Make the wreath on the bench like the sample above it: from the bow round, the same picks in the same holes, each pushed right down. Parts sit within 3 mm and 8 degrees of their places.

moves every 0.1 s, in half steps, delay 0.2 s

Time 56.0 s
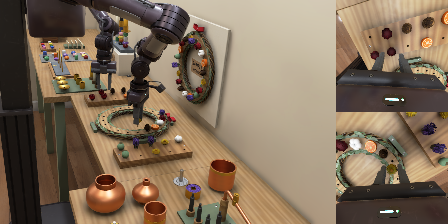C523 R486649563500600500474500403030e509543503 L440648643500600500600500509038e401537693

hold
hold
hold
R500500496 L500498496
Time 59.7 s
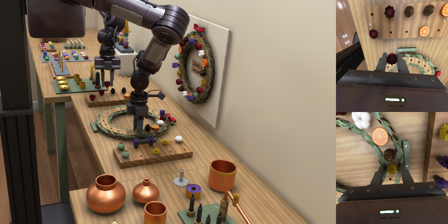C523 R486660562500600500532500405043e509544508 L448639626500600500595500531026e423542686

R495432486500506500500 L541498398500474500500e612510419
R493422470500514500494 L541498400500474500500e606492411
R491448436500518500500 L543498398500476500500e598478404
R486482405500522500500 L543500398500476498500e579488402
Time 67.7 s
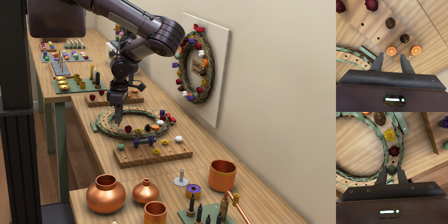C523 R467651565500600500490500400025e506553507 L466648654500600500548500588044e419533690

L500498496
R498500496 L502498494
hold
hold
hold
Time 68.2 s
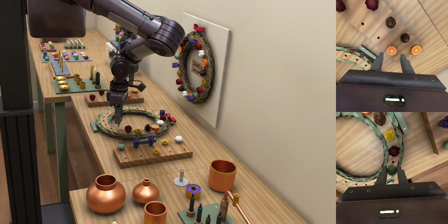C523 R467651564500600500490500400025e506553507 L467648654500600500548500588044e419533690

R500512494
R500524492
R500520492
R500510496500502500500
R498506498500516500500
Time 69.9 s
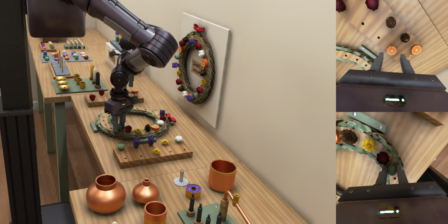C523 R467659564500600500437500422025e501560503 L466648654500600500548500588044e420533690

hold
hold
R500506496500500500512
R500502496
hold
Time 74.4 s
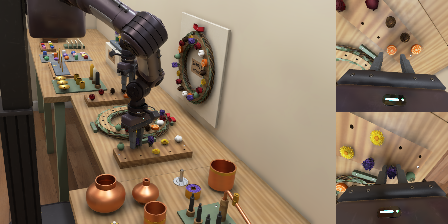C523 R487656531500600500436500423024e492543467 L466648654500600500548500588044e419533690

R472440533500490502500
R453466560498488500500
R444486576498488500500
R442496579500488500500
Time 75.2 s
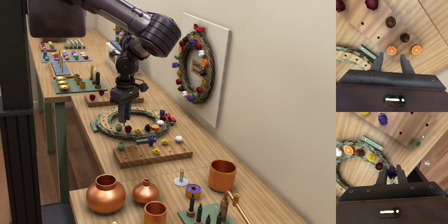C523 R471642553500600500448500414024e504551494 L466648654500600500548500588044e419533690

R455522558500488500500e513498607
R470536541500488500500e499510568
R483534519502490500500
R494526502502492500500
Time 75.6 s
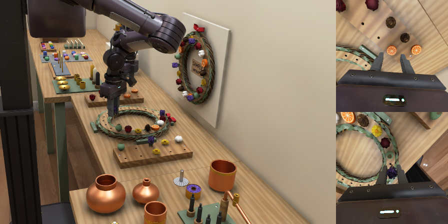C523 R460646568500600500456500410024e506553517 L466648654500600500548500588044e419533690

R498514496
hold
hold
hold
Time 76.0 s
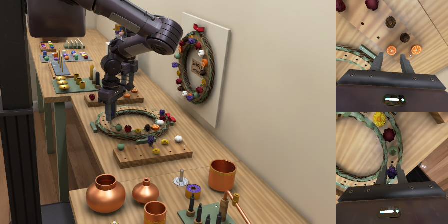C523 R459651569500600500460500408024e505555518 L466648653500600500548500588044e419533690

R500512496 L496518498
R500522494 L496538498
R498518494 L498542496
R498510496500504500500 L500538496
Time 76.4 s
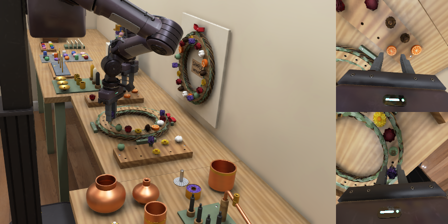C523 R459653569500600500460500408024e505556517 L466651654500600500548500588044e420535689

R498506498500516500500 L498528498
R498506500500530500500 L498514500500500500460
R500506500500536500500 L498506498500500500460
R498508498502538500500 L498504498500500498460
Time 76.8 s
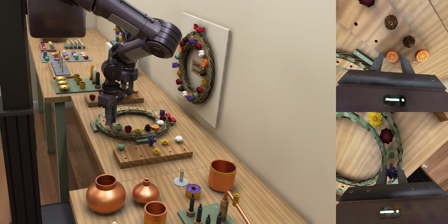C523 R459655569500600500452500412024e504558516 L466658654500600500548500588044e422539688

R498512498502538500500
R500514498500538500500 L500498498500500500461
R500518498500538500500 L500498498
R500520498500536500500e492512494
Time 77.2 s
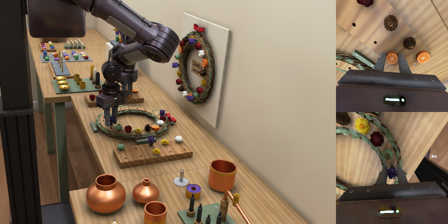C523 R459656569500600500429500429024e502561513 L466659654500600500548500588031e422539688

R500520498500522500500
R498520498
R498518498
R498518498
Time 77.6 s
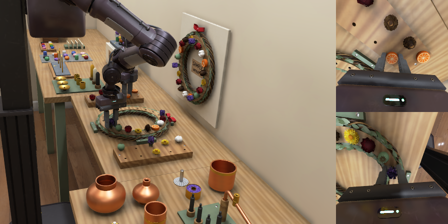C523 R459659569500600500416500445024e501563513 L466659654500600500548500588031e422539688

hold
hold
R498508498500500500512
R500498498 L500494498
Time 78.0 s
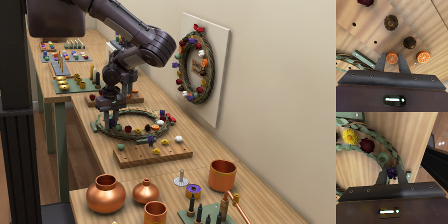C523 R459660569500600500416500446024e501563512 L466659653500600500548500588031e422539688

L500476498
R498496498 L498454498
L496426496500502500500e485460513
L497408486500504500500
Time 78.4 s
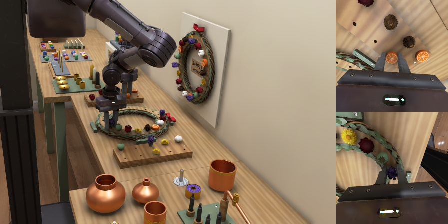C523 R459660569500600500416500446035e501563512 L466656654500600500548500588031e420537689

L490430451500506502500
R500494498 L484464415500506502500
R500478496 L483486395502506500500
R502458496 L481496391502508500500
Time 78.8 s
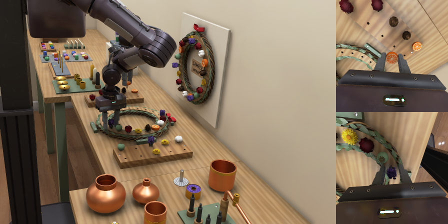C523 R459659569500600500416500446036e501563512 L465640646500600500551500586031e421531690

R506430496500502500500e520466503 L479500389500508500500e572522459
R516414493500504500506e536434510 L479498391498506500500e576522451
R547434482500506500500e538414492 L479498393498506500500
R577464472498506500500e528424455 L479500391500508500500
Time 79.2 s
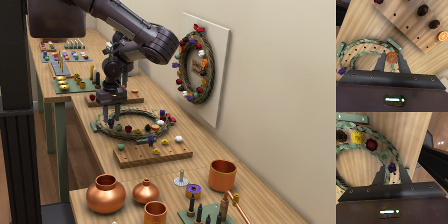C523 R460647568500600500416500446036e505555513 L461639622500600500556500583031e437536681

R594484468500506500500e511446430 L481500389500508500500
R598496464500506500500 L481498391500506500500
R600500465500506500500 L479498391500506500500e567518403
R600500467500506500500 L479504395500506500500e563508395
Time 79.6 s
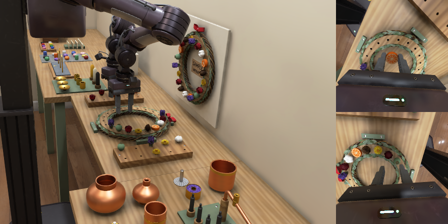C523 R478640563500600500413500450042e509542500 L457639598500600500560500580031e452544664

R600500469500506500500e488484449 L484524419500508500500e538518414
R600500469500506500500 L486544445500508500500e515532443
R598502468500506500500 L493546474498506500500e501526472
R597504472500506498500 L496534494e496516492
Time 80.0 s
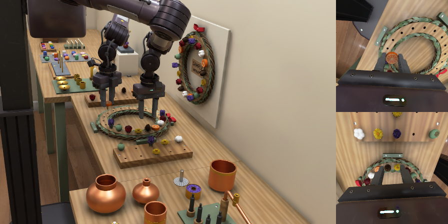C523 R501640555500600500411500455042e507537488 L453643578500600501564500577031e462549644

R587516474500506498500 L498518502e496508500
R569526477500506498500 Le498502502
R543528484
R518524493500502500500
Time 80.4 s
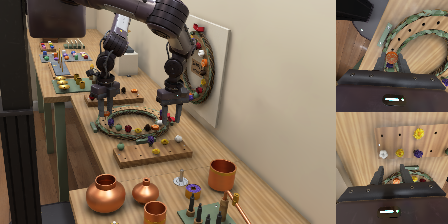C523 R522643548500600501409500459042e506536486 L453650576500600500566500575031e461551643

R504514500498502500500
R498504502
hold
hold
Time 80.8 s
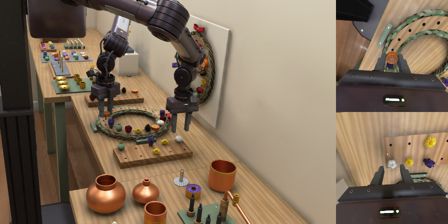C523 R526648547500600500408500460042e506538488 L453650576500600500566500575031e461551643

hold
hold
R496498502 L496500502
R496496502 L496500504
hold
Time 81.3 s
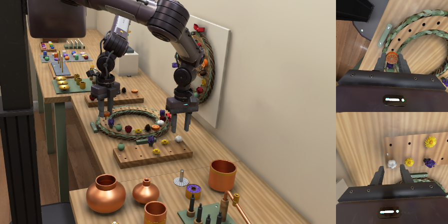C523 R526648547500600500408500460042e506538488 L453650576500600500566500575031e461551643

hold
hold
R498516502 L498510502498502498500
R498536502 L500520502498502496500
R498542502 L500522502
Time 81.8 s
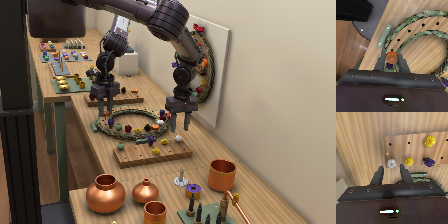C523 R526648547500600500408500460042e506539488 L453650576500600500566500575031e461551644

R498536502 L498518502
R498524502 L498512502
R496514500500500498460 L496508500498502500500
R496506500502500498460 L496506500498516500500
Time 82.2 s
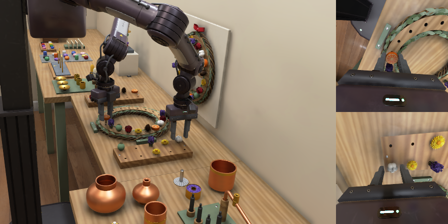C523 R526657547500600500408499460042e506543491 L453655577501600499566500575031e460553644

R496504500500500500460 L498506502500530500500
L498506502500536500500
L498506500500538500500
R498498500500500500470 L498510500500538500500e511486486
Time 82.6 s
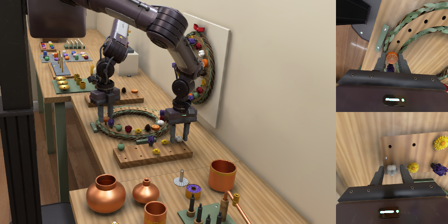C523 R526659547500600500408500460035e506544492 L453656576501600498577500564031e461552643

L498512500500538500500
L498514500500538498500
L498516502500534498500
L498516502500522500500
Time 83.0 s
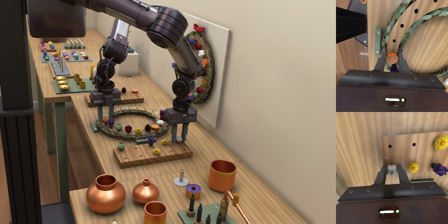C523 R526659547500600500408500460030e506543492 L453657576501600498592500538031e463549640

L498518502
L498518502
L498518502
L498518502
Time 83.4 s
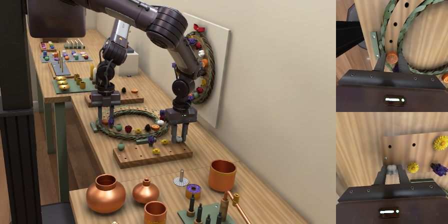C523 R526659547500600500408500460030e506543492 L453659576501600498597500525031e463549639

L496516502
L496516502
hold
hold
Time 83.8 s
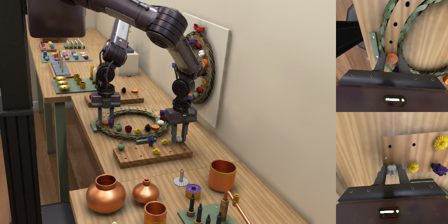C523 R526659547500600500408500460030e506543492 L453660576501600499597500525031e463550639

L496508502498500500513
R500494502 L496502502
R500478502
R496458502
R494432502 L500500502
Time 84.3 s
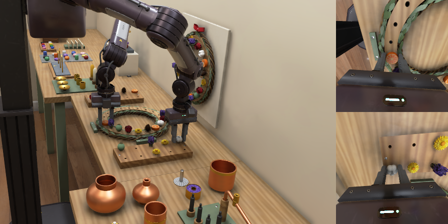C523 R526658547500600500408500460030e506543491 L452660576500600498597500525041e463550640

R488414505500498500500 L500500502500498500500
R459434520e504472494
R426466535500496500500 L498496500
R410486544 L498482502502500500500e508484494
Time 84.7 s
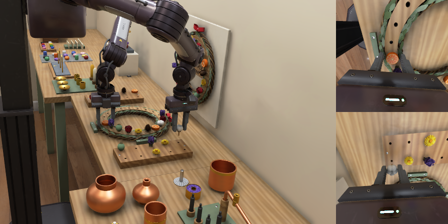C523 R524643548500600501409501460030e506536486 L453660576500600498597500526044e463550640

R406496548498496500500 L498464506504500500500
R406500548 L497450526502502500500
R404500546500496502500 L493446556502504500494
R406498548 L492460580500504500500
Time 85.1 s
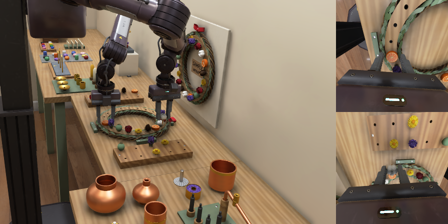C523 R505640558501600500410500457030e508539493 L453655577500600500597500526044e464545642

R406498548500496500500e507522564 L492482592500504500500
R406500548e505522572 L492494598500504500500e456472592
R406500546500496500500e500524578 L492498598500506500500e429494605
R404500546e500512592 L493500598500506500500e403510610
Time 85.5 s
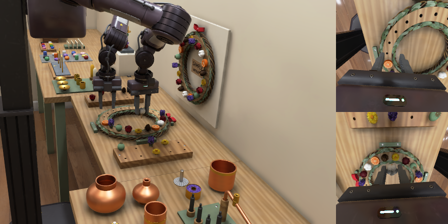C523 R484640568500600500411500454030e509544507 L451647596500600500597500522038e458537660

R406498546500496500500e497496608 L491500600500506500500e387510601
R406498546e487496610 L491500602500504500500e392498583
R410504542500498500500e477502603 L493500600500504500500e397488563
R428520533500496500500e470514579 L494500596500506500500e400486551
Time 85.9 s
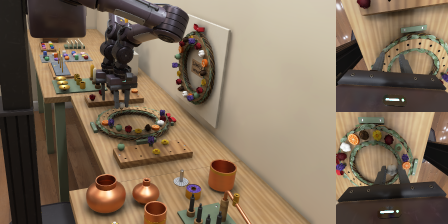C523 R463640579500600500412500452030e508546530 L450647618500600500598500518038e435537682

R449536522e472526547 L494500596502506500500e410482542
R474538509502498500500 L496500596502506500500e411486530
R492530500502498500500 L496498594500506500500e415486522
R500516498 L494498584500504500500e435484513
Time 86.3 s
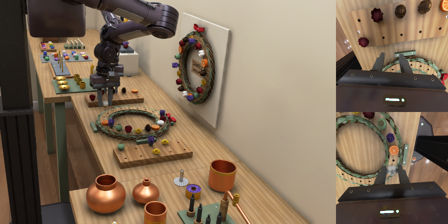C523 R449646586500600500413500450030e502550543 L449648640500600500599500514038e413534692

R500504498 L495500572502504500500e455482510
L496500552502504500500
L499498530500504500500
L499498514
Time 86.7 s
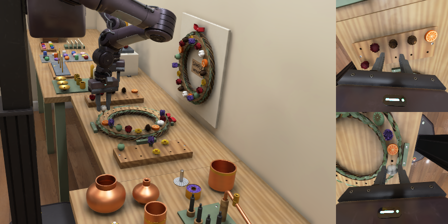C523 R449649586500600500414500450030e501551542 L448648658500600500599500511038e401531694

hold
hold
hold
hold
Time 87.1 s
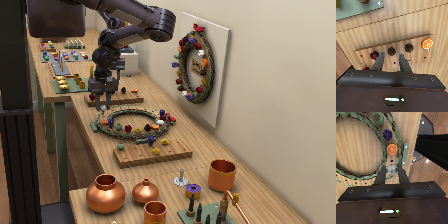C523 R449649586500600500414500450030e501551542 L448648662500600499600500509038e400530694

hold
R500500496 L498498494
hold
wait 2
R500512496 L498516498
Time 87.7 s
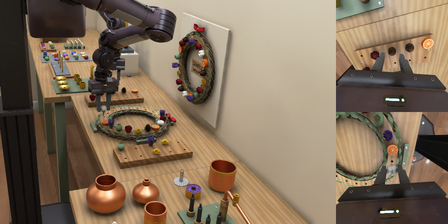C523 R449649585500600500414500450030e502551542 L448648661500600500600500509038e400530694

R500522494 L498534498
R498522494 L500540498
R498518498 L500538498
R500512498 L498526498
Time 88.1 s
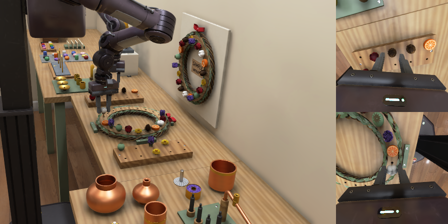C523 R449652585500600500414500450030e501553542 L448653661500600499600500509038e403533693

R498508498500502500500 L498514498502500498462
R498506498500516500500 L500506498
R498506498500530500500 L498504498500500500500
R500506498500536500500
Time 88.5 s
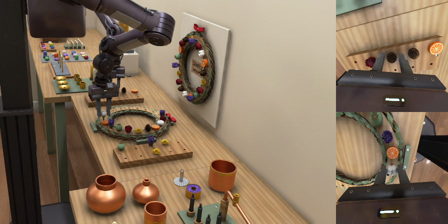C523 R449655585500600500412500452030e500555541 L448658661500600500600500509038e405535693

R500508498500538500500
R500510498500538500500
R498512498500538500500e496514490
R498514498502538500500e494514490
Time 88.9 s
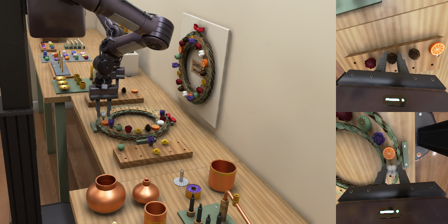C523 R449656585500600500403500478030e499558539 L448659661500600500600500509025e405535693

R500516498502536500500e495516488
R500518496500522500500
R500516498500508500500
R500516498
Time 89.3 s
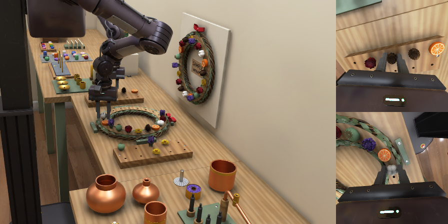C523 R449658585500600500400500504030e498561537 L448659661500600500600500509025e405535693

R500518498
R500518498
R500516496
R500514496
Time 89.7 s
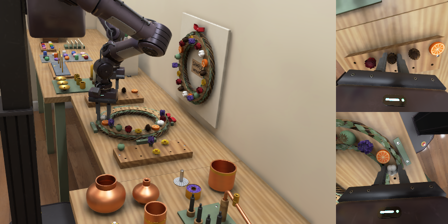C523 R449660585500600500400500506030e498562537 L448659661500600500600500509025e405535693

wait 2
R500506496500500500512
R500502496
hold
L498494498
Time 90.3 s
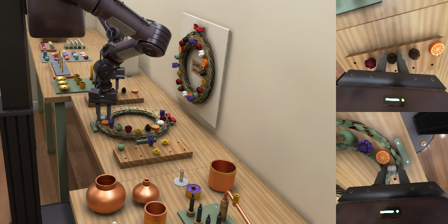C523 R449660585500600500400500506030e498562536 L448659661500600500600500509025e405535693

R498500496 L498476498
L498454498
L498428494
R498494498 L499410484500498500500
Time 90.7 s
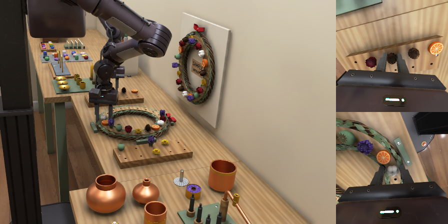C523 R449660585500600500400500506042e498562536 L448655661500600500600500509025e402533693

R500478498 L500430452500496500500
R502458496 L500462416500496502500
R508432490500502500500e520466499 L501484394500496502500
R519418479500506500500e534438500 L501496388500494500500
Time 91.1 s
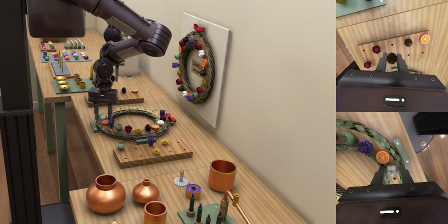C523 R449657585500600500400500506042e499561536 L448640654501600500599499511025e401530694

R538442456500508500500e540440468 L499500388
R557476433498510500500e538458424 L497500388500496500500
R568494421500510500500e529466397 L497498386500494500500
R570500419500510500500e519470387 L499498388
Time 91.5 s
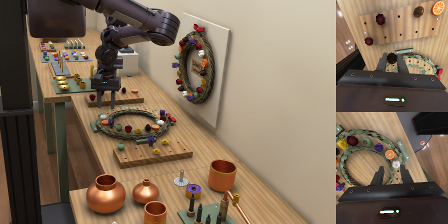C523 R456643578500600500401500510042e507549527 L448639630500600500599500515025e423537688

R570500419500510500500e506476378 L499498388500496500500
R568500421500510500500 L499504394500494500500
R568500421500510500500 L498524416500494500500
R570500423500510500500 L497544444500496500500
